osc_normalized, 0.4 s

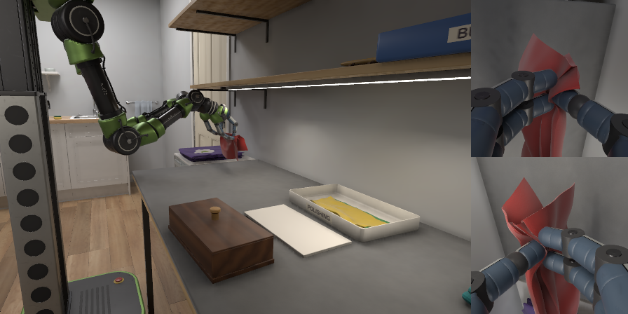R 657 -85 974, 49 -3 -87, -87 4 -49, 0, tips 0 -12 144, 12 0 145, -12 1 146. L 668 87 975, 50 -2 -87, 87 -5 50, 0, tips 0 9 144, 12 -3 146, -12 -2 146. Base. Camera 109 -1274 1147, 42 88 -20, 90 -43 1

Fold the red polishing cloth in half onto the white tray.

[0.001, 0.007, 0.000, 0.000, 0.000, 0.000, 1.00, 0.000, 0.000, 0.000, 0.000, 0.000, 0.000, 0.000, 0.000, 0.000, 0.001, 0.007, -0.001, -0.001, -0.004, 0.000, 1.00, 0.000, 0.000, 0.000, 0.000, 0.000, 0.000, 0.000, 0.000, 0.000, 0.021, -0.171, 0.000]
